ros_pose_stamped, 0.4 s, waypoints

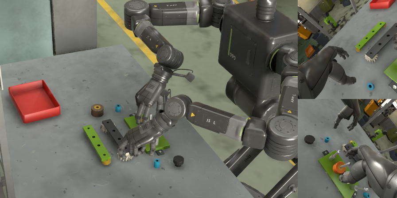R 432 19 85, 0 0 -100, 91 42 0, 65, tips 15 7 124, 24 87 126, 6 87 126, -10 41 60, -21 40 54. L 548 164 85, 0 -7 -100, -96 28 -2, 71, tips 15 -4 125, 23 -90 125, 6 -90 125, -10 -40 66, -22 -39 59. Base. Camera 1080 1219 1106, -39 -73 -57, -90 43 6
right_pose: {position: {x: 0.4322, y: 0.0185, z: 0.0851}, orientation: {x: -0.540, y: -0.842, z: -0.002, w: 0.001}}
right_gripper: {position: 0.0653}
right_thumb: {thumb_x: 0.0148, thumb_y: 0.0071, thumb_z: 0.1244}
right_index: {index_x: 0.0242, index_y: 0.0873, index_z: 0.1257}
right_middle: {middle_x: 0.0058, middle_y: 0.0874, middle_z: 0.1258}
right_ring: {ring_x: -0.0100, ring_y: 0.0410, ring_z: 0.0599}
right_little: {little_x: -0.0212, little_y: 0.0395, little_z: 0.0543}
left_pose: {position: {x: 0.5481, y: 0.1644, z: 0.0848}, orientation: {x: 0.598, y: -0.800, z: 0.028, w: 0.023}}
left_gripper: {position: 0.0709}
left_thumb: {thumb_x: 0.0148, thumb_y: -0.0037, thumb_z: 0.1245}
left_index: {index_x: 0.0234, index_y: -0.0898, index_z: 0.1252}
left_middle: {middle_x: 0.0065, middle_y: -0.0895, middle_z: 0.1253}
left_ring: {ring_x: -0.0102, ring_y: -0.0403, ring_z: 0.0660}
left_little: {little_x: -0.0215, little_y: -0.0388, little_z: 0.0592}
base: {forward: 0.0000, left: 0.0000, turn_left: 0.000}

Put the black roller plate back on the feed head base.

right_pose: {position: {x: 0.4803, y: -0.0217, z: 0.1399}, orientation: {x: -0.562, y: -0.827, z: -0.009, w: 0.011}}
right_gripper: {position: 0.0719}
right_thumb: {thumb_x: 0.0151, thumb_y: 0.0031, thumb_z: 0.1244}
right_index: {index_x: 0.0242, index_y: 0.0901, index_z: 0.1256}
right_middle: {middle_x: 0.0057, middle_y: 0.0898, middle_z: 0.1254}
right_ring: {ring_x: -0.0100, ring_y: 0.0400, ring_z: 0.0649}
right_little: {little_x: -0.0213, little_y: 0.0390, little_z: 0.0580}
left_pose: {position: {x: 0.5481, y: 0.0908, z: 0.0793}, orientation: {x: 0.598, y: -0.800, z: 0.028, w: 0.022}}
left_gripper: {position: 0.0713}
left_thumb: {thumb_x: 0.0152, thumb_y: -0.0030, thumb_z: 0.1245}
left_index: {index_x: 0.0233, index_y: -0.0900, index_z: 0.1252}
left_middle: {middle_x: 0.0064, middle_y: -0.0895, middle_z: 0.1252}
left_ring: {ring_x: -0.0103, ring_y: -0.0406, ring_z: 0.0656}
left_little: {little_x: -0.0212, little_y: -0.0389, little_z: 0.0585}
base: {forward: 0.0000, left: -0.0001, turn_left: 0.000}
